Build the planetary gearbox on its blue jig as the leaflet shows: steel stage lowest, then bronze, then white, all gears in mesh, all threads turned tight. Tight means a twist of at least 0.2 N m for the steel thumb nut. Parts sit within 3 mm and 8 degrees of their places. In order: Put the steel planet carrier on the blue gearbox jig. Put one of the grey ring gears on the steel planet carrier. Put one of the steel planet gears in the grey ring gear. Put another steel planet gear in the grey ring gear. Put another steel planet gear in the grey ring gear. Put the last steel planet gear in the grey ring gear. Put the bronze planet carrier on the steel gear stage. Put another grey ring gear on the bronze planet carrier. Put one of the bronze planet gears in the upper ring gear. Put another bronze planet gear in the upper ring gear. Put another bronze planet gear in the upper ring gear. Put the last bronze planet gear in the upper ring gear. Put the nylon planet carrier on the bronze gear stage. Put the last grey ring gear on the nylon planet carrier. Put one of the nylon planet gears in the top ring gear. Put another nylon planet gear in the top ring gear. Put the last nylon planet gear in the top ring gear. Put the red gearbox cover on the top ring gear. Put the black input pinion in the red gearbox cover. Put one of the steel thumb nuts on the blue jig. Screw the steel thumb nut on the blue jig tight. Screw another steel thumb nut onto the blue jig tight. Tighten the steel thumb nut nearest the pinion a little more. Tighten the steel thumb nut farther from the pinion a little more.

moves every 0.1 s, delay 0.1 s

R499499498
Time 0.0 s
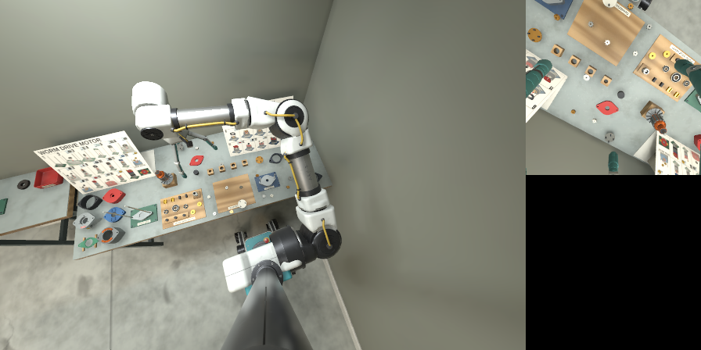C569 R427665332500600500405500468175t500404700i583548700m417548700e518608329

B500502500
B501509500
B502518500
R496500498 B504527500
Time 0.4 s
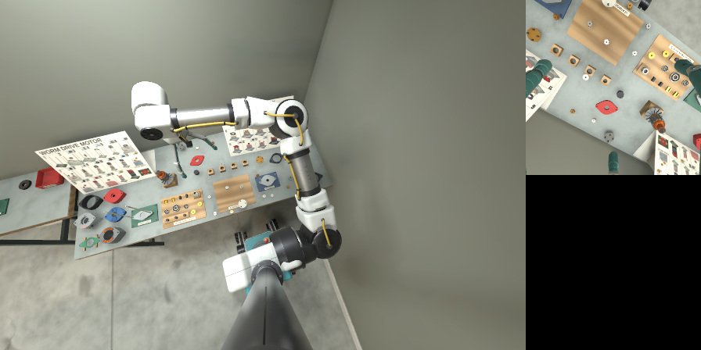C570 R426665332499600500405499468175t500404700i583548700m417548700e516608328

B505536500
B505544500
B506550500
B507555500
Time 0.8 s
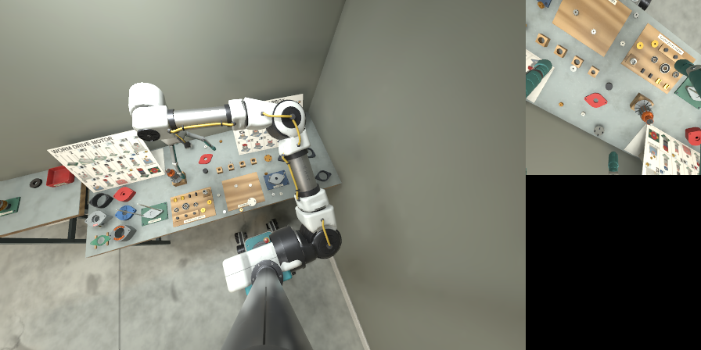C570 R424665331500600500405500468175t500404700i583548700m417548700e515608328

B508561500
B508565500
B508568501
B508571501
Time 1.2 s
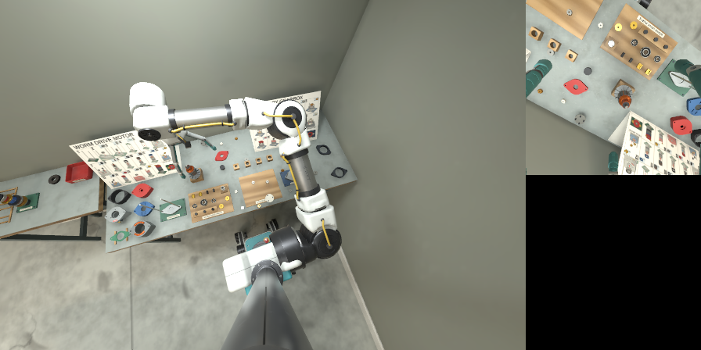C570 R425665331500600500405500468175t500404700i583548700m417548700e518608329

B509572500
B509572500
B509570500
B509568500
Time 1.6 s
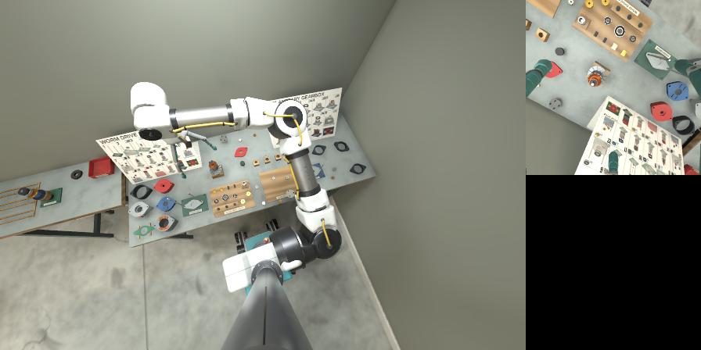C570 R426665332500600500405500468175t500404700i583548700m417548700e520608329

B508564500
B507559501
B506554501
B506547500
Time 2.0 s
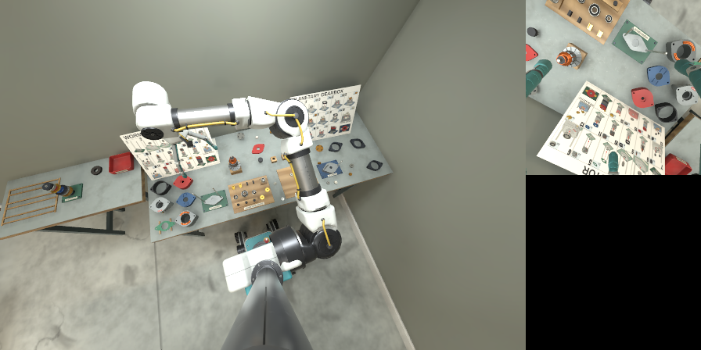C569 R428665332500600500405500468175t500404700i583548700m417548700e519608329

B505540500
B504532500
B503524500
B502515500
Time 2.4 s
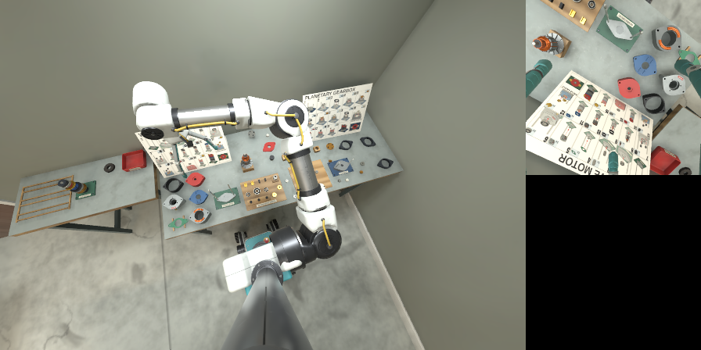C569 R428665332500600500405500468175t500404700i583548700m417548700e521608330

hold
hold
hold
R506505506500503500500t500503501i496498501m504498501 B500501500
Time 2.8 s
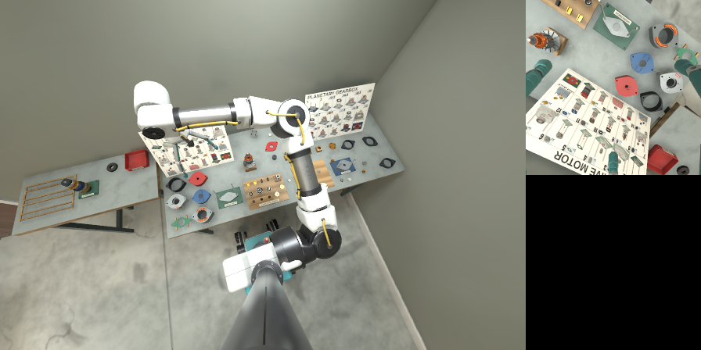C569 R429665333500600500405500468175t500404700i583548700m417548700e520608330

R508512513500506500500t500513504i483490505m517490505
R515523524500511500500t500504500i497498500m503498500
R522530533501516500500t500503498i498499498m502499498
R529536541501519500500t500504498i504502497m496502497
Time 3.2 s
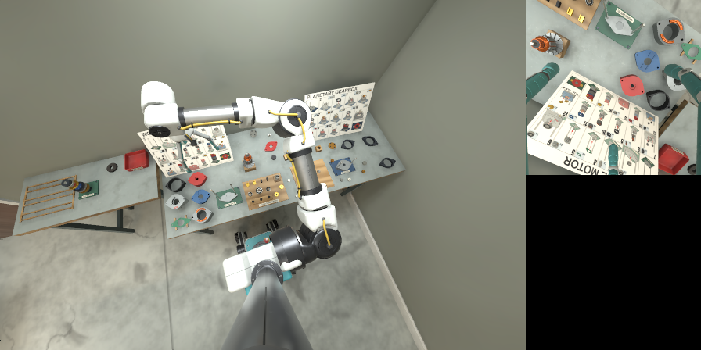C569 R431669337500600500403500475161t500411701i574543702m426543702e521610331

R532539544501521500500t500509499i498499498m502499498e531517516
R533541546500521500500t500510500i493496500m507496500
R532541546500521500500t500505500i490494500m510494500
R532541546501521500500t500505500i489494500m511494500
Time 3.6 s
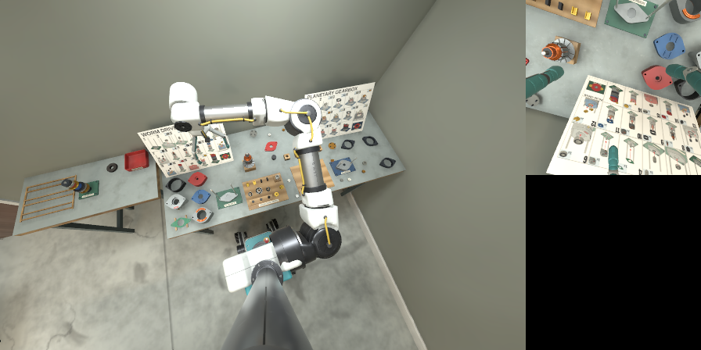C569 R439680349500600500400500494153t500420700i573542699m427542699e530615336

R532541546501521500500t500507500i490495500m509495500
R533541546501521500500t500511500i496498500m504498500e525520510
R533541546501521500500t500511500i495497500m505497500
R533541546501522500500t500511500i492495500m509495500
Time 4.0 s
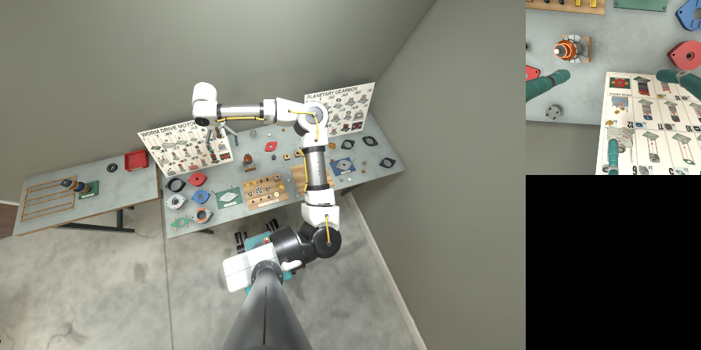C569 R451695366500600500402500520127t500431700i561535700m439535700e539622340

R532541547501522500500i488493501m512493501
R532540547501522501500t500501500i499499500m501500500
R532541546501521500500t500504500i498499500m501499500
R533540546501521501500t500509500i495497500m505497500e513524506
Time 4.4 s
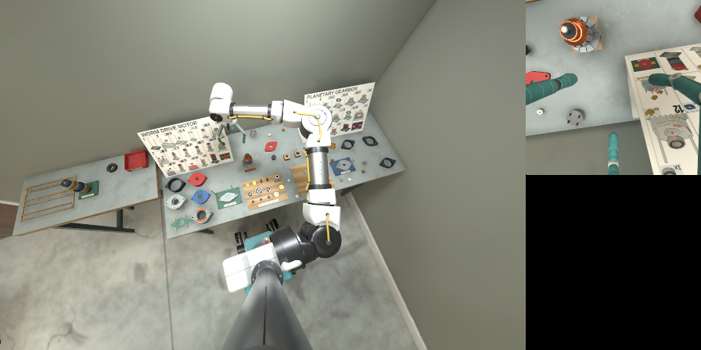C570 R461708381499600501410499543110t500439700i553531700m447531700e545629342

R533541546501521500500t500511500i490494500m510494500e508522505
R533541546501521500500t500512500i490494500m510494500
R533541547501521500500t500512500i490494500m510494500
R532541547501521501500t500511500i490494500m510494500
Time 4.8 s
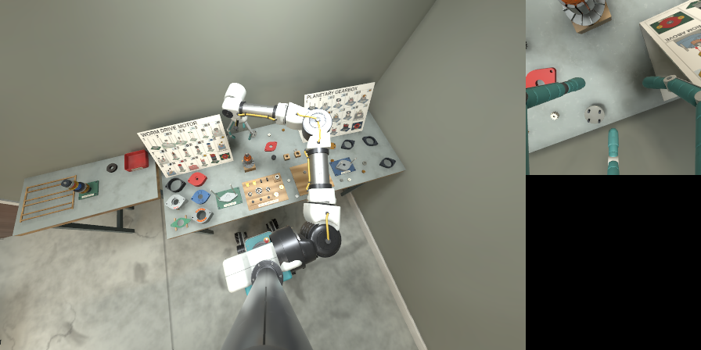C570 R472722396499600501422499563085t500453700i543525700m457525700e548636344

R532540545501521501500t500506500i490494500m510494500
R528537539502519501500t500505500i495497500m505497500
R523532532502516500500t500504500i495497500m505497500
R515526522501511500500t500511498i488493497m512493497
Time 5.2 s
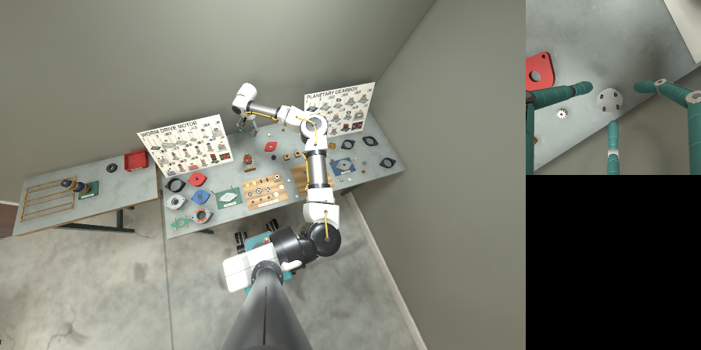C570 R481734410499600502438498578063t500462700i533519700m467519700e548645345

R509520513t500521494i473485492m527485492e490513501
R504512506501503500500t500499500i501501500m499501500
hold
R500501499
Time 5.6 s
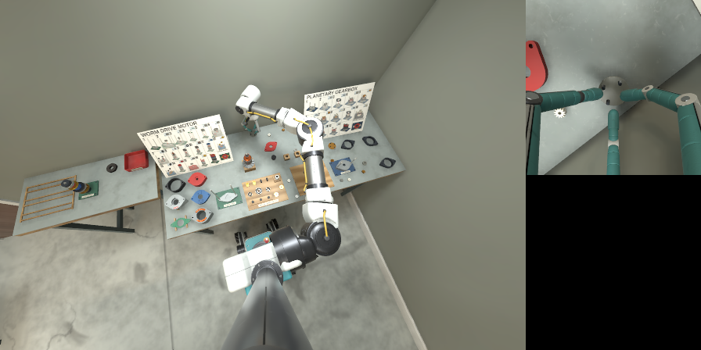C570 R485741415499600502444497583037t500472698i520512697m480512697e546650346

hold
hold
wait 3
R500497497
hold
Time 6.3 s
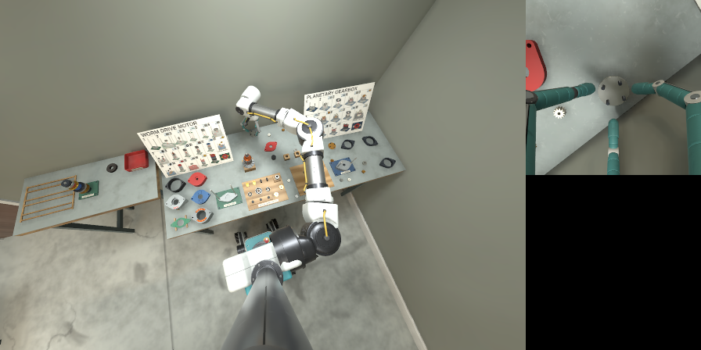C570 R485742416499600503444497583056t500465699i530517699m470518699e546650346

hold
hold
hold
R498507498
R497515497
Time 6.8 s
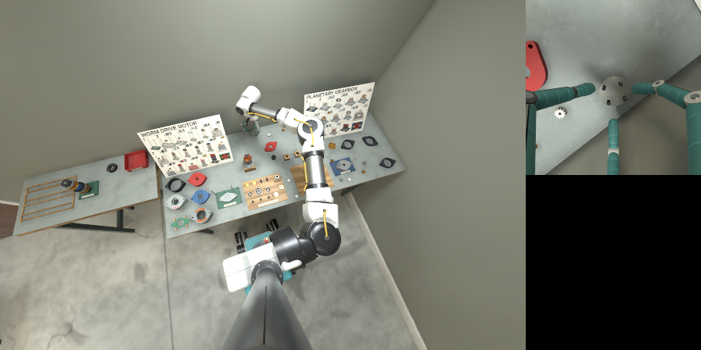C570 R485741415499600503444497583056t500465699i530517699m470518699e546649346

R497520497
R498518498
R499511499500500500500
R499506498
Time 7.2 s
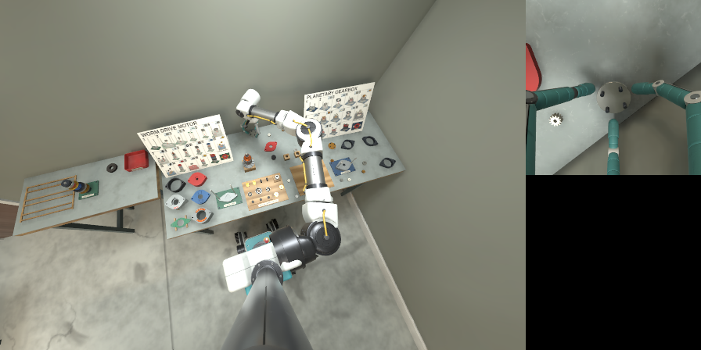C570 R484747415499600503444497583056t500465699i530517699m470518699e546652346

hold
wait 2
Rt500502500i498499500m502499500
Rt500505500i496498500m504498500
hold
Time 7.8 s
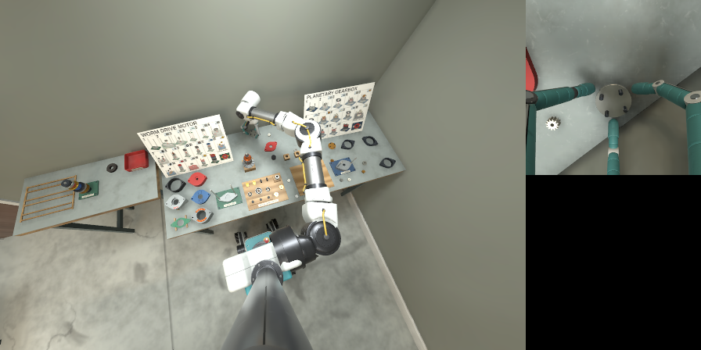C570 R484749415499600502444497583056t500466699i530517699m470517699e545654346

Rt500505500i496497500m504498500
Rt500505500i496497500m504497500
Rt500500501
Rt500502499m503498499
Rt500506498i493496498m507496498
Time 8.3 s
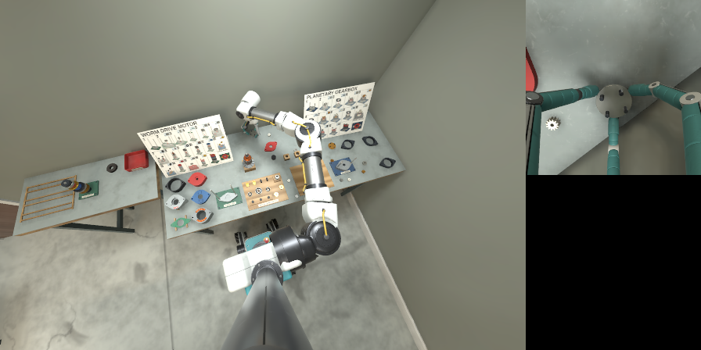C570 R484749415499600502444497583046t500471700i525515700m474515700e545654346

hold
Ri492496498m507496498
Rm507495498
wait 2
Rt500510498i488494497m512492497
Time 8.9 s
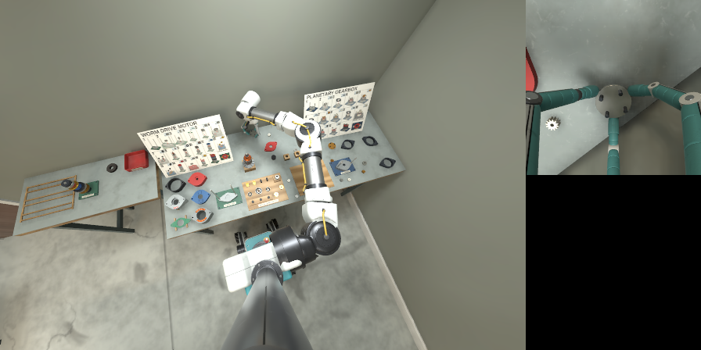C570 R484749415499600502444497583044t500472699i524514699m475515699e545654346

R500497498t500511498i486492496m514491496
R503493497m515491496
R508488495
R520484490500501500500
R533482485500502500500
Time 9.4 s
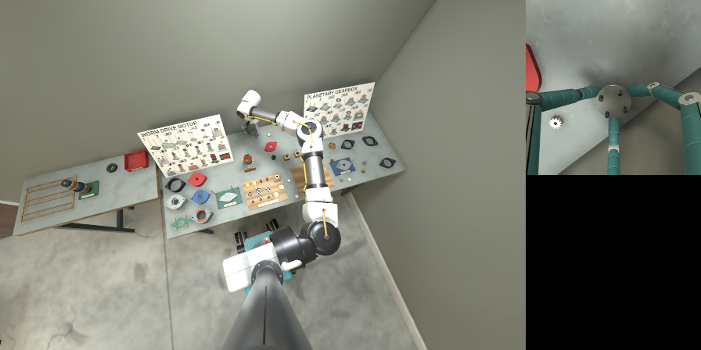C570 R485747414499600502444497583043t500472699i524514699m475515699e547653346

R543483480500503500500e551483494
R549484478500504500500
R551486477500504500500
R551488477499504500500
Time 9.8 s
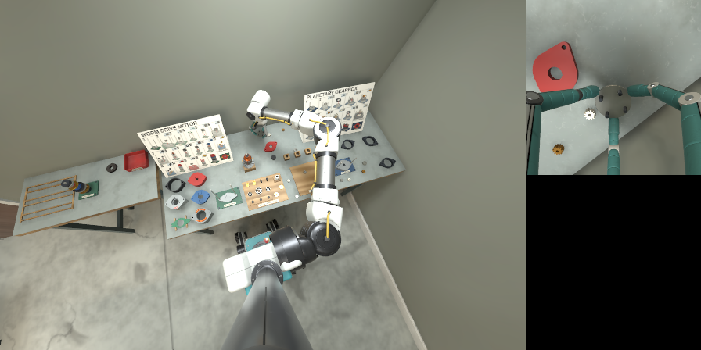C570 R498742409499600503447497585043t500472699i524514699m475515699e561647344

R552488477499504500500
R552489476499504500500
R552488477500504500500i486494496m514490496e549494480
R551488477500504500500
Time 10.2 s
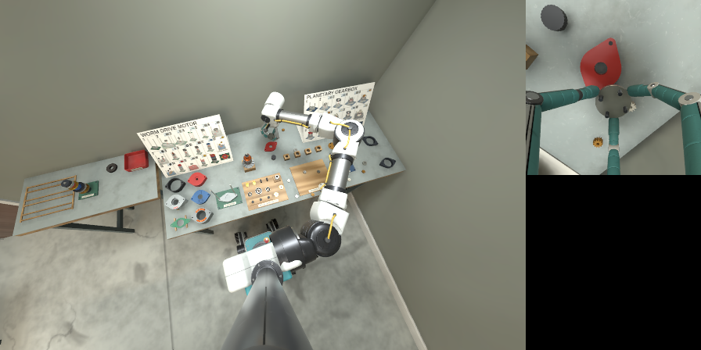C570 R515739402499600503451497587043t500472699i524514699m475515699e579645339

R551488477
R551489476499503500500
R552489476499504500500
R552488477499504499500
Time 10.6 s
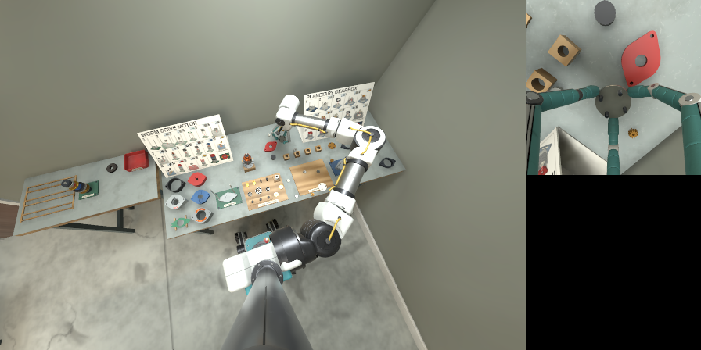C570 R531736395498600503454497589043t500472699i523515699m475515699e595643331

R551488477500504499500
R551488477500504499500i488492497
R551489477500504500500
R552488477500504500500
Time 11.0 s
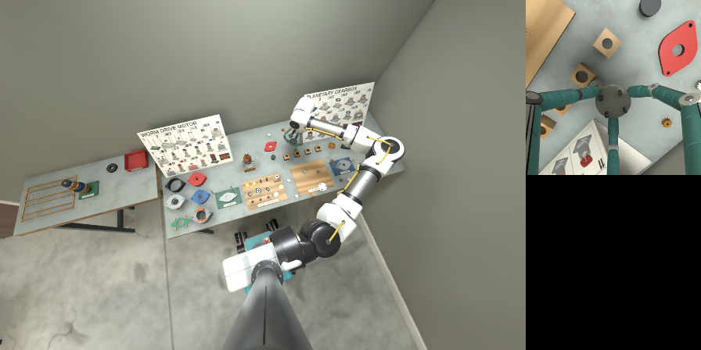C570 R547733388499600503458497591043t500472699i523514699m475515699e609645320

R552488477500503500500
R551488477499503500500
R551488477499503500500
R551488477499504499500
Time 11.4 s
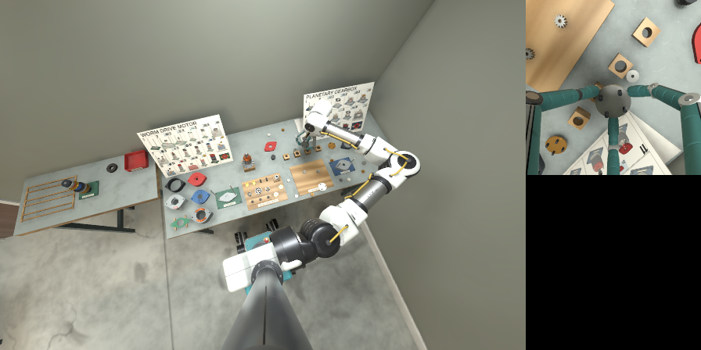C570 R564729381498600503461497592043t500472699i523514699m475515699e620648308

R551489476500504499500
R551489477500504499500
R552488477500504500500
R552488477500504500500
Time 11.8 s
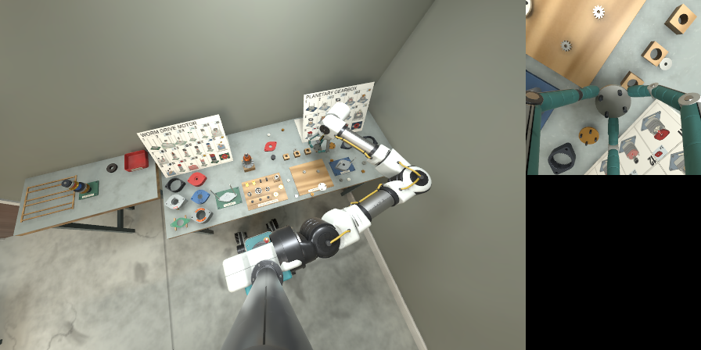C569 R580726374499600503465497594043t500472699i523514699m475515699e629653295

R552489477500504500500
R551490477e513519463
R551492477499503499500e511520465
R551494477499504499500
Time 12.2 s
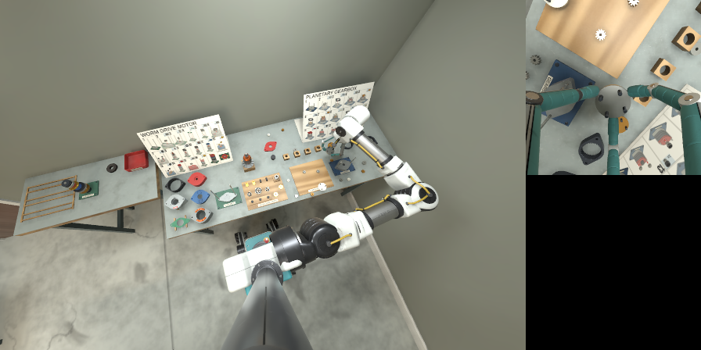C569 R594724368498600503469497595043t500472699i523514699m475515699e634658282

R549499478
R545503479500503500500
R539509482500503500500
R533512485500503500500
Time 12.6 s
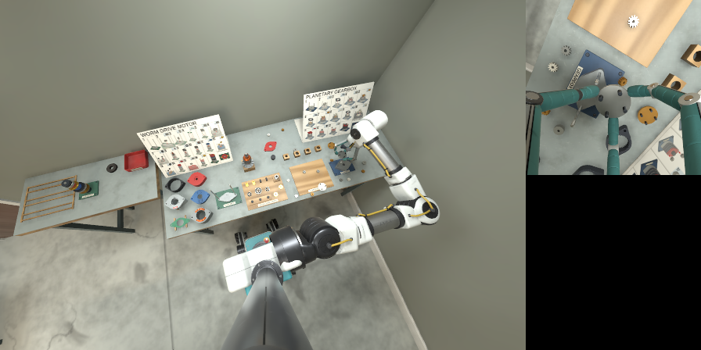C569 R612723361498600502472497596043t500472699i523514699m475515699e637664272

R526517488
R520520490500502499500e501509488
R513525493
R509527495
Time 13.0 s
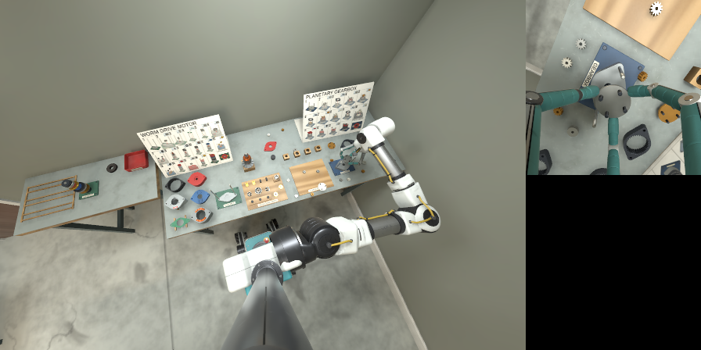C569 R620729357499600502475498597043t500472699i523514699m475515699e638667266

R504527497
R502523497
R500514498
hold
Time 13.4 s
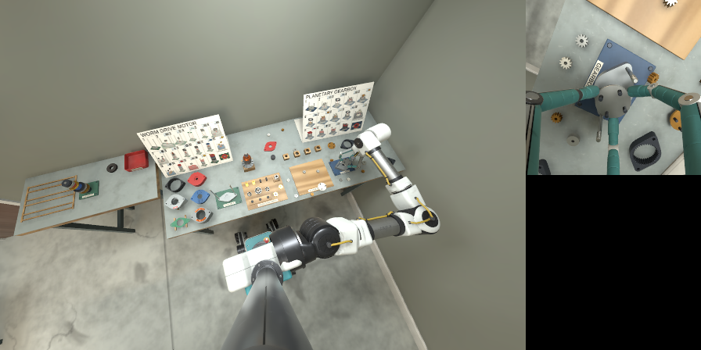C569 R622738357499600502475498597043t500472699i523514699m475515699e638668264

hold
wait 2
R499500500
R499502501499500500500t499511497i488492496m516490495
R499504501
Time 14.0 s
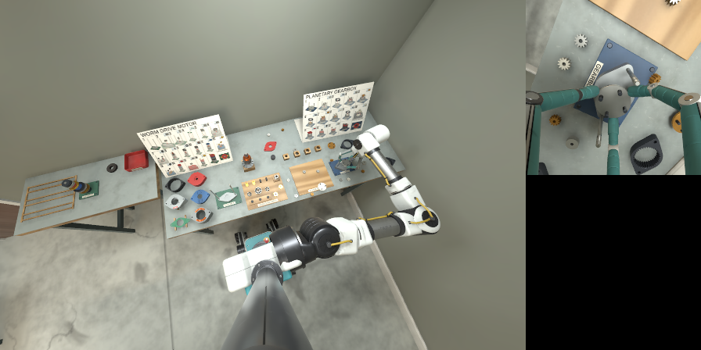C569 R622739357499600502475498597043t500472699i523514699m475515699e638668264

R499505501
R499506500t499511498m514491496
R499506499
R499509499
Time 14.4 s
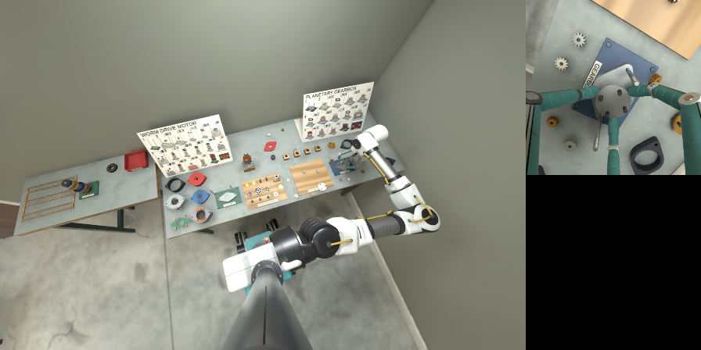C569 R622741357499600501475498597043t500472699i524514699m475515699e638667265

R499511499t499509498m512492497
R499509499t500503500i497499501m503498501
Rt500502500
Rt500497501i504502502m495503502
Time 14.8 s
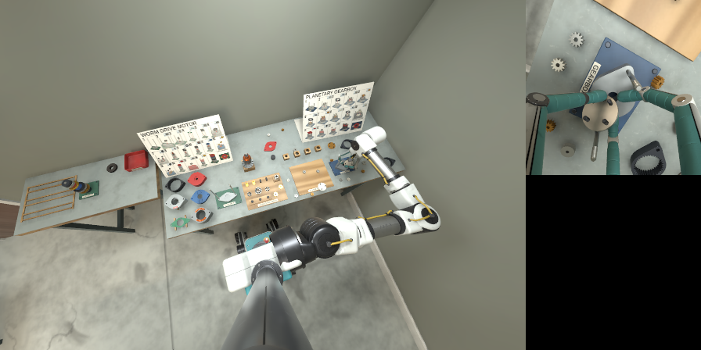C569 R622745357499600501475499597015t500484697i512506696m490506696e638667265

Rt500488502i512507502m487508502
Rt500482502i517510502m482510502
Rt500484502i514509502m486508502
Rt500487501i508505501
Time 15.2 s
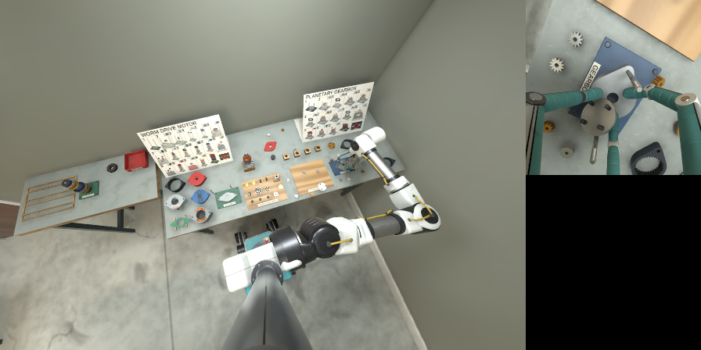C569 R622745358499600501475498597038t500475698i522512699m478513699e638667265

R500500498t500491501
Rm498501500
Rt500501500
Rt500504500m497501500
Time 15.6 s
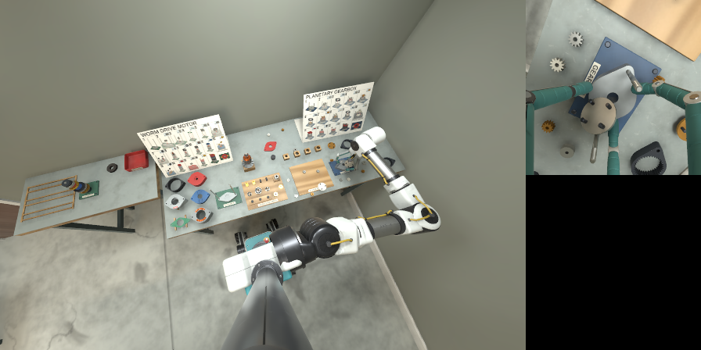C569 R622745358499600501475498597057t500461700i529517699m472517699e638667265

Rt500504500
Rt500501500i499499500m500500501
Rt500505499i493496499m507496499
Rt500509498i488492498m512493498
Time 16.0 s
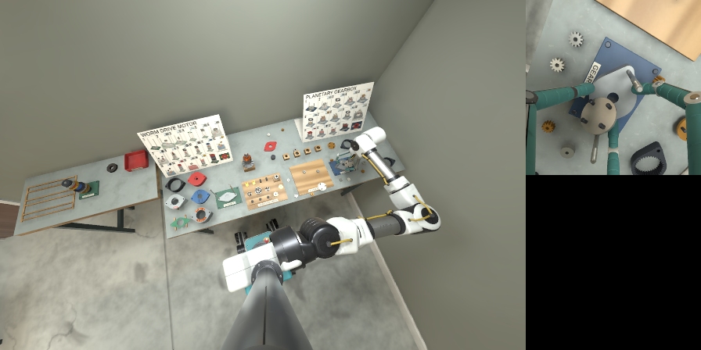C569 R622745358499600502475498597056t500465700i529517699m471517699e638667265

Ri492495498m509495498
R499499499t500505499i498498499m503498499
R499498501t500499500i506504501m494503501
R499494501t500495501i512507502m488507502
